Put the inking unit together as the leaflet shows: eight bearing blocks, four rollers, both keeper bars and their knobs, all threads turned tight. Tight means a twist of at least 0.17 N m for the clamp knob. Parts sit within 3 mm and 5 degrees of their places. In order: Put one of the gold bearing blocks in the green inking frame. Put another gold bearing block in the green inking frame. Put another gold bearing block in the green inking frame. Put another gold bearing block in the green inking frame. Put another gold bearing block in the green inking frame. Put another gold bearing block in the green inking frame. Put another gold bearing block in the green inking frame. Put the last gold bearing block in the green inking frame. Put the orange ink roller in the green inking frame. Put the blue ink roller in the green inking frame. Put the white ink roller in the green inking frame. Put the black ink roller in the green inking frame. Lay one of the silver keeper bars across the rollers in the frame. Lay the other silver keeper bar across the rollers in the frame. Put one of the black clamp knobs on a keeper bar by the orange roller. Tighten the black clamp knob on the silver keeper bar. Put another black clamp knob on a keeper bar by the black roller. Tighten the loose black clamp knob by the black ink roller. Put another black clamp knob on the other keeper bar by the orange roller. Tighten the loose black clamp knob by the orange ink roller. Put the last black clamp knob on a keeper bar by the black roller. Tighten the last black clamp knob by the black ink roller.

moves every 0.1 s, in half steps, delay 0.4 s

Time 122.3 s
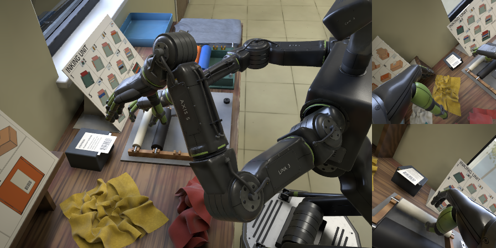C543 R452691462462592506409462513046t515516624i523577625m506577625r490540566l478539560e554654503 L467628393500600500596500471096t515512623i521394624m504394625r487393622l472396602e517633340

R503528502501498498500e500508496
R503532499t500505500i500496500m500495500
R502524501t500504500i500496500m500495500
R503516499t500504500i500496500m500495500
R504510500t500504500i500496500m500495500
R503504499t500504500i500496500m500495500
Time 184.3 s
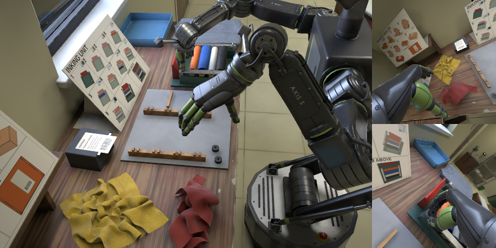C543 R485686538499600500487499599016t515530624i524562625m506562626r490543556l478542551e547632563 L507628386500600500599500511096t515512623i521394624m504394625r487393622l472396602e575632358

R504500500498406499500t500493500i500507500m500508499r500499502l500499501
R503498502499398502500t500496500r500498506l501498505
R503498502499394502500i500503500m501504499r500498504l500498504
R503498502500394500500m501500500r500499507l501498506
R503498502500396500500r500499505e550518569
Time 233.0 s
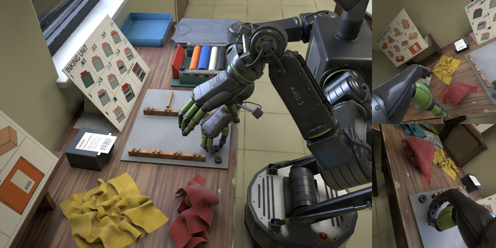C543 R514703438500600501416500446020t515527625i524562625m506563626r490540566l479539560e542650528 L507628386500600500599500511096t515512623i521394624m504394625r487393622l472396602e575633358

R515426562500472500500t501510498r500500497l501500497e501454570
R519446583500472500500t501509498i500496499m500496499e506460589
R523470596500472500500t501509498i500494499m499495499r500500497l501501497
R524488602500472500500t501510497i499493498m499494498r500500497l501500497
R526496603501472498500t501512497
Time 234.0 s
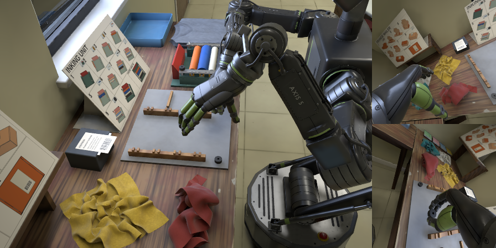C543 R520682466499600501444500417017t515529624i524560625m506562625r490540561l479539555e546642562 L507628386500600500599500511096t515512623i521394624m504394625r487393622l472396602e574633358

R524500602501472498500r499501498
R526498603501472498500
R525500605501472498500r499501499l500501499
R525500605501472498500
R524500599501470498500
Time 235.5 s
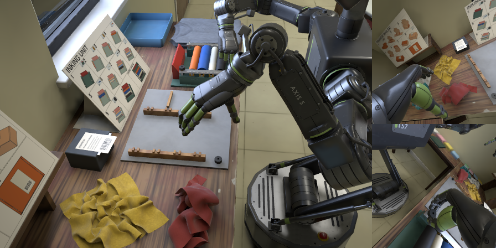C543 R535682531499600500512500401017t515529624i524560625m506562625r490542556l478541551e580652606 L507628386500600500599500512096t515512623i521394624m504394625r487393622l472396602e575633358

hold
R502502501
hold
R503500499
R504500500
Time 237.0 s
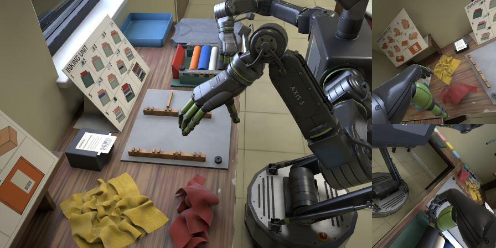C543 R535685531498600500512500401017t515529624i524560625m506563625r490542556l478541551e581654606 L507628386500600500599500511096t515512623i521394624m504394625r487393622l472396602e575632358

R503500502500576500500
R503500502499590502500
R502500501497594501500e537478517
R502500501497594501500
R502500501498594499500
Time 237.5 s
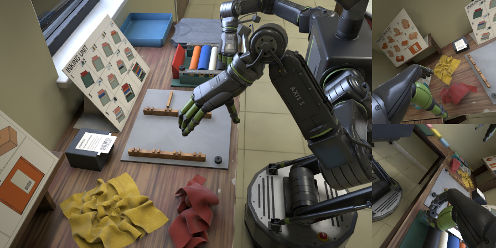C543 R535685531499600500482500402016t515529624i524560625m507562624r490543556l478541551e585653609 L508628386500600500599500511096t515512623i521394624m504394625r487393622l472396602e575632358

R502500501498594499500
R502500501500596500500
R502500501500602500500
R502500501498608499500
R500500500498610499500e394470420
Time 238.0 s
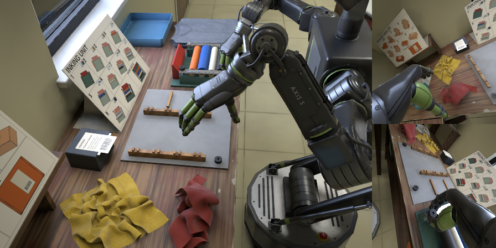C543 R535686531499600500410499457016t515530624i524561625m507563624r490543556l478541551e589649611 L508628386500600500599500511096t515512623i521394624m504394625r487393622l472396602e575633358

R500500500501610498500e405430413
R502500501501610498500e428400410
R502498501501612498500e448394410
R501498503501612498500e467396414
R501498503501604498500e483406421
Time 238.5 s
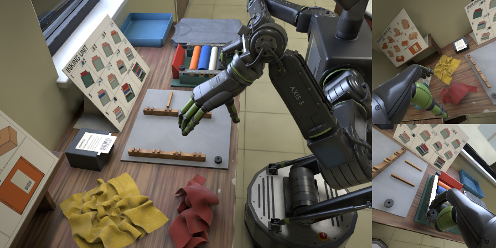C543 R535686531500600498414500551016t515530624i524561625m507563624r490543556l478541551e566641594 L507628386500600500599500511096t515512623i521394624m504394625r487393622l472396602e575633358

R502498501501566498500e494442450
R502498501500524500500
hold
hold
R503498502500496500500t502511497i499493498m499494498e502492497
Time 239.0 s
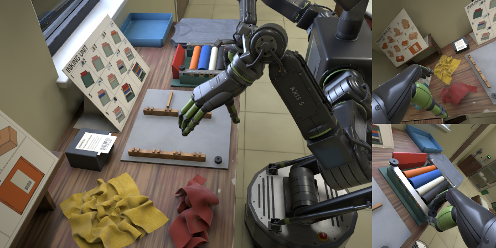C543 R535685531499600500485500599016t515530624i524561625m507563624r490543556l478541551e558617575 L507628386500600500599500511096t515512623i521394624m504394625r487393622l472396602e575633358

R503500502500488500500t501504499i500498499m500498499e509478496
R504500500500456500500t500499500i500501500m500501500e525454501
R504500500500424500500t499497500i500503500m501504500e539458520
R503500502500402500500t499495500i500505500m500505500
R503500502500394500500
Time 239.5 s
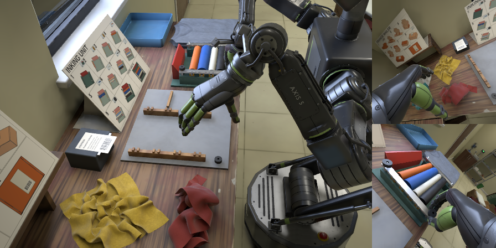C543 R535685531499600500483500599017t515529624i524561625m506563624r490543556l478541551e559615575 L507628386500600500599500511096t515512623i521394624m504394625r487393622l472396602e575633358

R502496501502392501500
R502496501502390501500i500503500m500501501r500499502l501498502
R503498502500394500500m500501501r500498506l500498505
R503498502499398502500i500503500m500501501r500499505l500499504e589552582
R501498503499406502500r500499503l500499503
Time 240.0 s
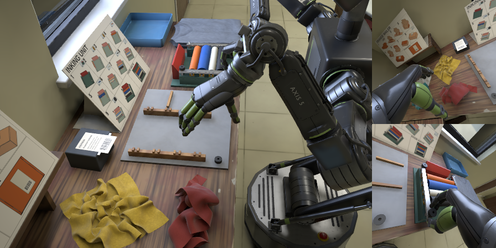C543 R535686531500600499419500559027t515525624i524566625m507568624r490543556l478541551e568612585 L508628386500600500599500511096t515512623i521394624m504394625r487393622l472396602e575633358

R501498503499414502500m500501500r500498503l501500502
R501500503500418500500r500498504
R498498503500422500500r500499503l501500502
R498498503500426500500r500500502l500500502
R498498503499426502500r500501501
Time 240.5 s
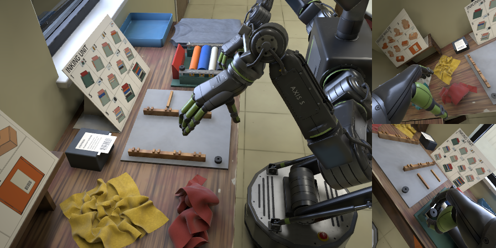C543 R536686531499600501407499462030t515524624i524570625m507569625r490540561l478539556e592626608 L508628386500600500599500511096t515512623i521394624m504394625r487393622l472396602e575633358

R501498503500422500500r500501501l500500502e480542502
R501498503500418500500r500501501e464558498
R501500503500408500500
R499500502500398500500
R499500502502392501500
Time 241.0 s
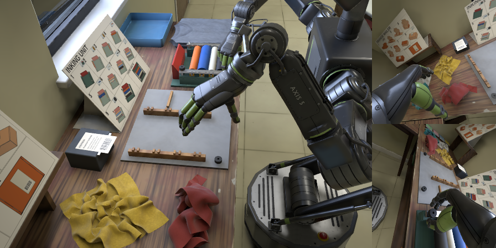C543 R535685531499600501454500411031t515524624i524570625m507570625r490540565l478539558e593633611 L508628386500600500599500511096t515512623i521394624m504394625r487393622l472396602e575633358

R500500500502390501500
R502498501500412500500
R502498501500456500500
hold
hold
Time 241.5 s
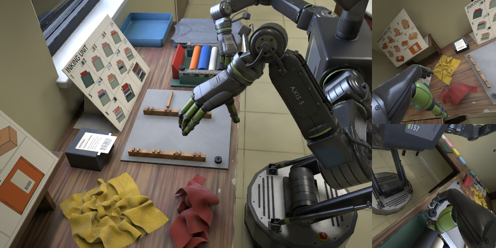C543 R535686531498600499544500410031t515524624i524570625m507570625r490540566l479539559e575641603 L507628386500600500599500511096t515512623i521394624m504394625r487393622l472396602e575633358

hold
R502500501502502501500t500504500i500497500m500496500
R502500501502504501500
R502500501500506500500i500496500m500496500
R501500503500514500500t500503500i500497500m500496500
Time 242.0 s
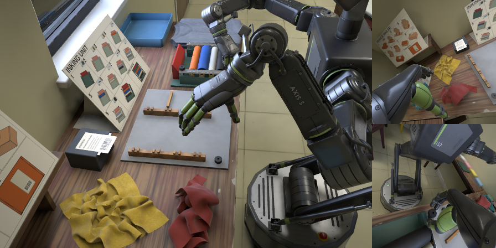C543 R535685531498600499561500420031t515524624i524570625m507570625r490540566l479539559e571642600 L508628386500600500599500511096t515512623i521394624m504394625r487393622l472396602e575633358

R503498502500540500500t500503500i500496500m500496500
R503498502500566500500m500496500e548490533
R503498502497584501500t500498500i500496500m500501500
R503498502497594501500i500496500
R502498501497598501500t501501500i499501500m500498499
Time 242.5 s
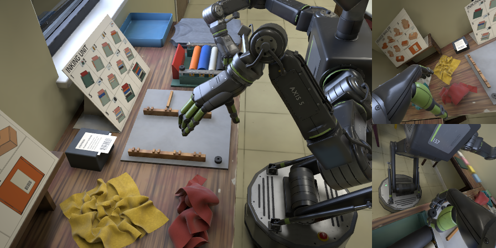C543 R535686531498600500548501412021t515528624i524565625m507565625r490540566l479539559e574642602 L507628386500600500599500511096t515512623i521394624m504394625r487393622l472396602e575633358

R502498501499594502500t501508498i499499499m499494498r500500499l500500499e558484524
R500498500497588501500t502515496i498496498m499491497r500500497l501500497
R500498500497584501500t502517495i499493498m499490497
R502498501498582499500r500500497
R502498501498582499500t501515496r500500497l501500498
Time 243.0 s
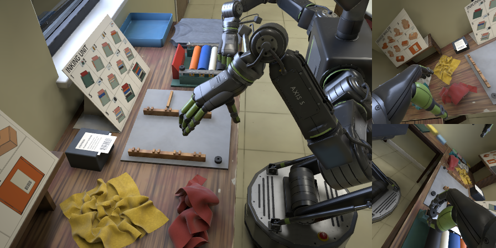C543 R535686531498600501466500406020t515529624i524563625m507565625r490540566l478539559e591639611 L508628386500600500599500511096t515512623i521394624m504394625r487393622l472396602e575633358

R500498500498584499500t501514496i499493498l501500498
R500498500500588500500m500491496r500500497l500500498
R500498500500592500500r500500497l500500498
R499498502497596501500
R501498503497600501500r500501497l500501498e410462432
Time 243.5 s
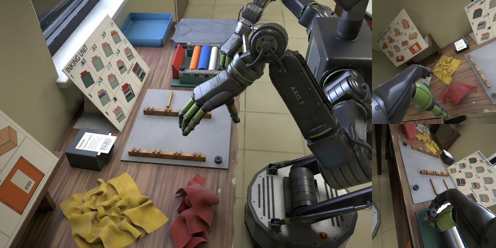C543 R535686531499600500414499449016t515531624i524563625m506564626r490540562l479539556e594636612 L508628386500600500599500511096t515512623i521394624m504394625r487393622l472396602e575633358

R501498503498600499500
R501498503501600498500e419456412
R501498503501600498500t500514496r499501499l500501499e441428406
R501498503501600498500e466404399
R502498504500600500500e481410406
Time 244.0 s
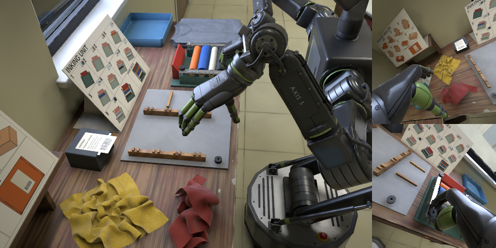C543 R535686531499600499409500541016t516531624i524562625m506563625r490541557l479540552e571627596 L507628386500600500599500511096t515512623i521394624m504394625r487393622l472396602e575633358

R502498504500594500500m500492497r500502499l500501499e490434418
R502498504500562500500e495462449
hold
R505498503498504499500
R503498502
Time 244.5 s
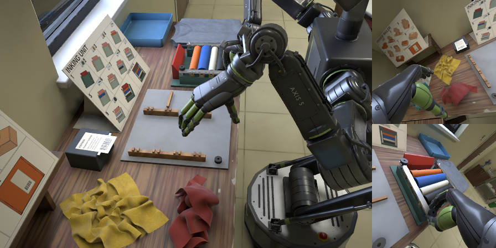C543 R535686531499600500469500595017t515531624i524562625m506563625r490541557l478541552e562611576 L507628386500600500599500511096t515512623i521394624m504394625r487393622l472396602e575633358

R503498502
R503498502500498500500t500513497i499496499m500494498
R503498502500494500500t500505499i500498500m500498499
R503498502500488500500t500499500i500501500m500501500
R503498502500458500500t500497500i500503500m500503500
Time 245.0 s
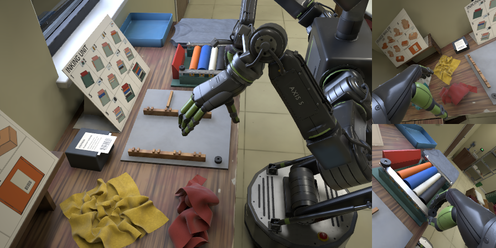C543 R535686531499600499488501599017t515530624i524562625m506563625r490543556l478542551e562606570 L507628386500600500599500511096t515512623i521394624m504394625r487393622l472396602e575633358

R502498501500424500500t499495500i500505500m500505500
R502498501499402502500t499495500i500506500m500506500r500499502l500499501e539500557
R503498502499394502500r500498506l501498505
R504498500502390501500r500498504l500498504
R504500500502390501500r500497504l501498506e574534596
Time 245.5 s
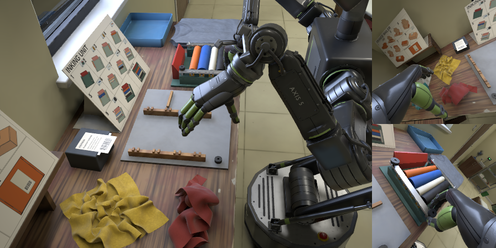C543 R535686531500600500459500591023t515527624i524565625m507566625r490543556l478542551e564606574 L507628386500600500599500511096t515512623i521394624m504394625r487393622l472396602e575633358

R502500501500394500500r500498504
R502498501499398502500l501500504
R502496501499406502500i500501500l500500502e577548567
R501498503499416502500r500501502
R501498503500422500500
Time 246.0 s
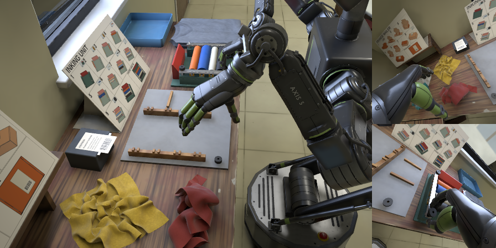C543 R535686531500600501401500515031t515523624i524569625m507570625r490539562l478539557e581613597 L508628386500600500599500511096t515512623i521394624m504394625r487393622l472396602e575633358

R501500503498426499500
R499498502497428501500e513534517
R497496501499428502500r500500501e496548514
R499498502502424501500e479560509
R501500503502418501500e465564501
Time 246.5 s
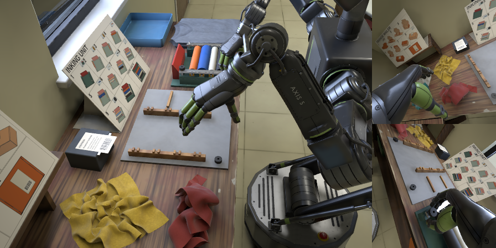C543 R536686531499600501416500447032t515523624i524570625m507570625r490540565l478539559e594622608 L508628386500600500599500511096t515512623i521394624m504394625r487393622l472396602e575633358

R501500503500414500500e456556493
R501500503500404500500
R501500503500394500500
R500498500500388500500
R500498500502398501500e423502449
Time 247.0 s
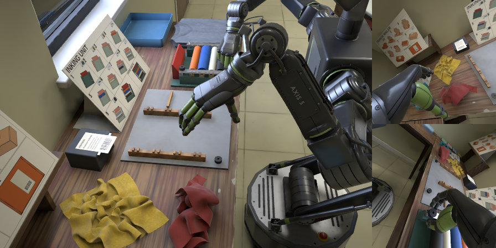C543 R535686531499600501470500404032t515523624i524570625m507570625r490540566l478539559e592635611 L508628386500600500599500511096t515512623i521394624m504394625r487393622l472396602e575633358

R500498500502440501500
R502498501502480501500
hold
R502500504500500500500
hold
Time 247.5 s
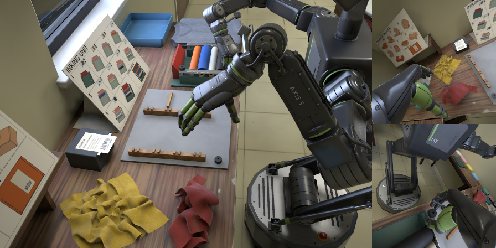C543 R535686531498600499559500419032t515523624i524570625m507570625r490540566l478539559e572640600 L507628386500600500599500511096t515512623i521394624m504394625r487393622l472396602e575633358

hold
Rt500505500i500496500m500495500
R502500501502504501500
R502500501500508500500t500505500i500496500m500495500
R503498502500514500500t500505500i500496500m500495500
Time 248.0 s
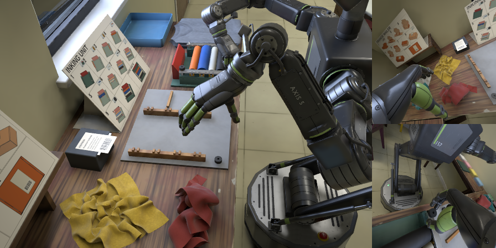C543 R535686531499600499560500420032t515523624i524570625m507570625r490540566l478539559e571641600 L507628386500600500599500511096t515512623i521394624m504394625r487393622l472396602e575633358

R503498502500538500500t500504500i500496500m500495500
R502498501499566502500t500499500i500496500m500499500
R503498502497586501500i499496500e565492540
R503498502497594501500t501506499i499499500m499497499
R502498501499596502500t501513497i499497499m499493498r500501498l501500498
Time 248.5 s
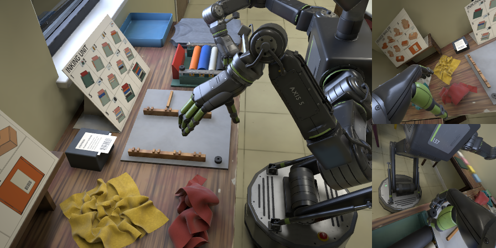C543 R535686531499600500548501412020t514529625i524564625m507564626r490540566l478539559e574641602 L507628386500600500599500511096t515512623i521394624m504394625r487393622l472396602e575633358

R502498501499594502500t502518495i499494498m499490496r500500497
R500498500497588501500t502517495i499492497m500490496l501501497e544482516
R500498500497584501500t502517495m500489496r500500497
R500498500498582499500m500490496r500500497l501501498
R502498501498580499500r500500497l500500498
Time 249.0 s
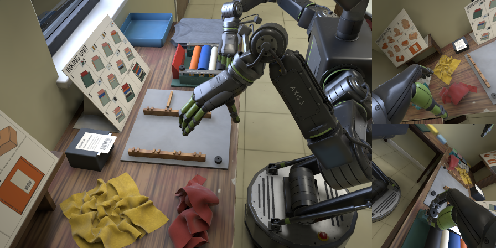C543 R535686531498600501475500403017t515530624i524563625m506564626r490540565l479539558e588639610 L508628386500600500599500511096t515512623i521394624m504394625r487393622l472396602e575633358

R502498501498580499500r500500497l500500498
R500498500497586501500
R500498500499592502500r500501497l500501498
R500498500500596500500
R499498502498600499500e408460431
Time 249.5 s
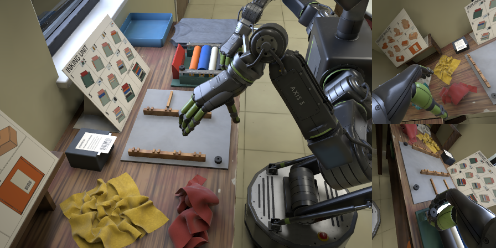C543 R535686531499600500411499454016t515532624i524562625m506564626r490540561l479540554e592634611 L508628386500600500599500511096t515512623i521394624m504394625r487393622l472396602e575633358

R499498502498600499500r499501498l500501498
R501498503500600500500e420456414
R501498503501600498500e440432405
R501498503501600498500r500502499e460416401
R502498504501600498500e475422407
